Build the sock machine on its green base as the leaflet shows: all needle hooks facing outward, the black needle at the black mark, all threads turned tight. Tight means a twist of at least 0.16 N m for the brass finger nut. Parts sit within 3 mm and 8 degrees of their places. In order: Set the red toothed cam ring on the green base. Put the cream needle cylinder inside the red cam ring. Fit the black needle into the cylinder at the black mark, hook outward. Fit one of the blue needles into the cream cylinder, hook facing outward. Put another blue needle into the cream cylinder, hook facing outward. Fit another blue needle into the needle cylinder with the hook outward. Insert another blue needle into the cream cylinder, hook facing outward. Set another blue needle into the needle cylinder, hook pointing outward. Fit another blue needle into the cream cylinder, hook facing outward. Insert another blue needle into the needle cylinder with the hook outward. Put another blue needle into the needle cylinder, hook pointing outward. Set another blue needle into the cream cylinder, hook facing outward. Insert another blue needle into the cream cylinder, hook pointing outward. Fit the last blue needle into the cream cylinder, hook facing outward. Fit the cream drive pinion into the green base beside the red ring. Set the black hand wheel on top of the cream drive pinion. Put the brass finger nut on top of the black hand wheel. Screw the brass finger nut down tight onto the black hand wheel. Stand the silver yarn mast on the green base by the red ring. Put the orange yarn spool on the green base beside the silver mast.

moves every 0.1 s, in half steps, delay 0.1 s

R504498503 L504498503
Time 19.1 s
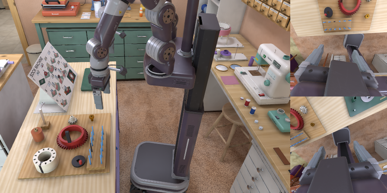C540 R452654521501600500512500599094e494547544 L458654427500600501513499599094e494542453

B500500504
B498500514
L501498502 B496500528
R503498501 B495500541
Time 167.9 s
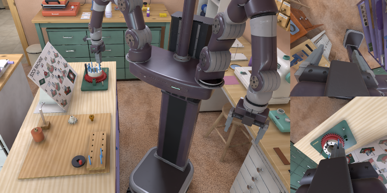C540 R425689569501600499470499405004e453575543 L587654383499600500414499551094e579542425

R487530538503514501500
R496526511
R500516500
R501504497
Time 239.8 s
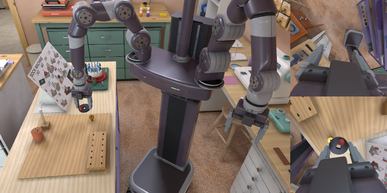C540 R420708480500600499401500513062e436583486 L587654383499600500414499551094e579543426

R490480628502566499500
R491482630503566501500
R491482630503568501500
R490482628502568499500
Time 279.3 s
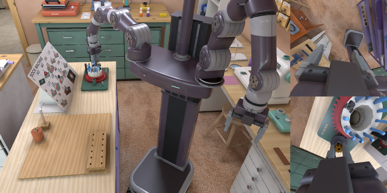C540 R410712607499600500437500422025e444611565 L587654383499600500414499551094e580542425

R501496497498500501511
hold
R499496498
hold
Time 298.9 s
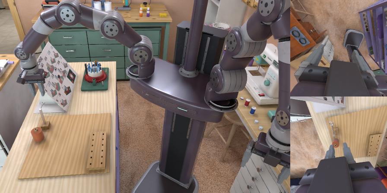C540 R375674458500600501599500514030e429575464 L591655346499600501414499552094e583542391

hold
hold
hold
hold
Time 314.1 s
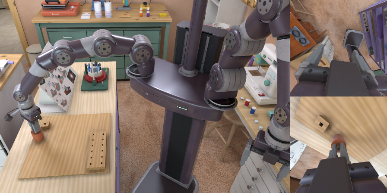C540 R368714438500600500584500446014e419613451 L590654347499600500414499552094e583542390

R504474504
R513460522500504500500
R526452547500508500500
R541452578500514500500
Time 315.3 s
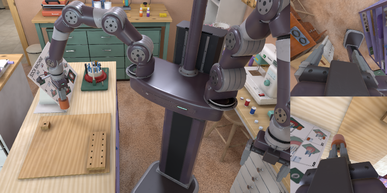C540 R393697485499600499566500424014e429582478 L590654347499600500414499552094e583542390

R562486616502520499500
R562486616502520499500
R562486616502520499500
R563490618501520497500
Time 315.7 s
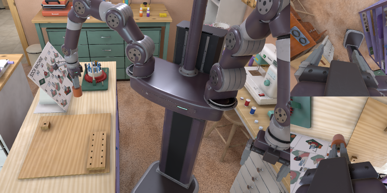C540 R405694510499600499554499416014e436578494 L590654348499600500414499552094e583542390

R563490618503520496500
R562494616504520498500
R560496616502520499500
R560502613502518499500
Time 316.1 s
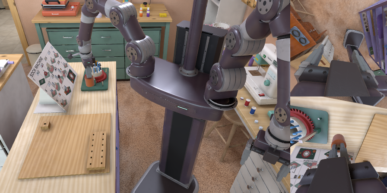C540 R418693534500600499541499409014e446577509 L591654348499600500414499552094e583542390

R559508609502518499500
R548520588502514499500
R533528562502510499500
R517532530
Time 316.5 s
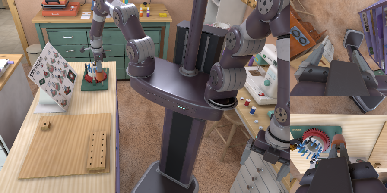C540 R429696554500600498530499405014e454582522 L591654348499600500414499552094e583542390

R504526509
R500514500
R501504497
hold
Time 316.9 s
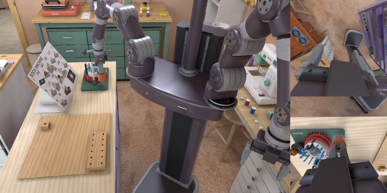C540 R430701557500600499529499404014e454587525 L590654348499600500414499552094e583542390

R502498499
hold
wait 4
R500498496
hold
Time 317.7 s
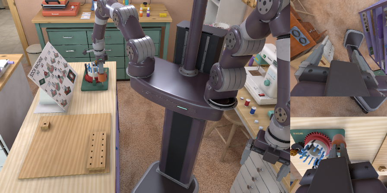C540 R430701557500600499529499404014e454588525 L591654348499600500414499552094e583542390

hold
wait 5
R502502499
R502506499
R502508499
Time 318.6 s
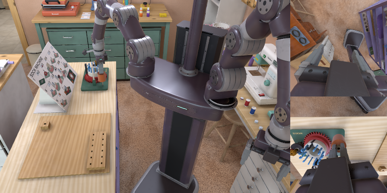C540 R430701557500600499529499404014e454588525 L591654348499600500414499552094e583542390

R502508499
R502508499501500502500
R501510497
R501510497
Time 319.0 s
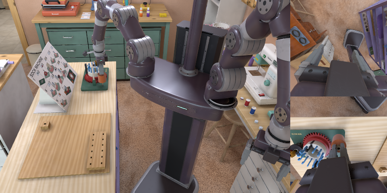C540 R430703557500600499529500404014e454589526 L591654348499600500414499552094e583542390

R499508498
R502508499
R502510499
R501510497
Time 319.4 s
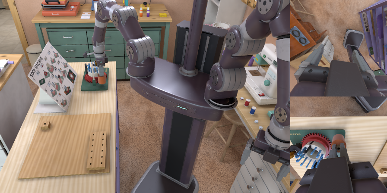C540 R430706557499600500529500404014e454591526 L591654348499600500414499552094e583542390

R501508497
R501508497
R502508499
R502508499
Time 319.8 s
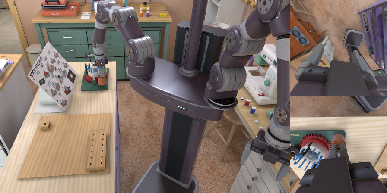C540 R430708557499600500529500404014e453593526 L591654348499600500414499552094e583542390

R501508497
R501510497
R501510497
R501508497
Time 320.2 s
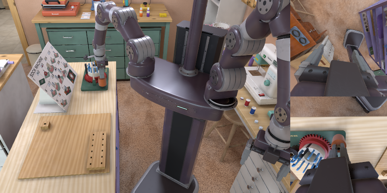C540 R430710557499600500529500404014e453595527 L591654348499600500414499552094e583542390

R501508497
R501510497
hold
R501506497
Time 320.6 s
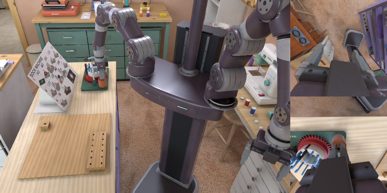C540 R430712557500600500529500404014e453597527 L591654348499600500414499552094e583542390

R502498499
hold
hold
hold
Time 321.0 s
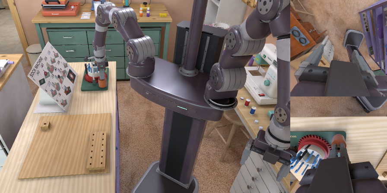C540 R430712557499600500529500404014e453597527 L591654348499600500414499552094e583542390

hold
hold
R501498497500500500516
hold
hold
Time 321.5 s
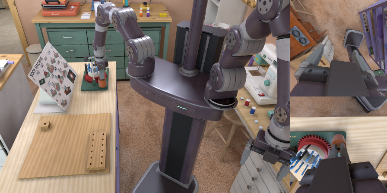C540 R430712557499600500529500404028e453597527 L591654348499600500414499552094e583542390

R500498500
R500492500
R500478500
R504450494
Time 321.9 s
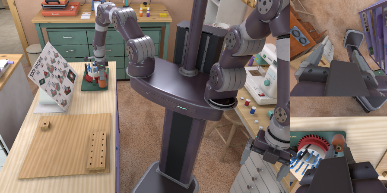C540 R430711557499600500529500404030e453596527 L591654348499600500414499552094e583542390

R510420484
R520398472
R531386460
R538384450499500498500
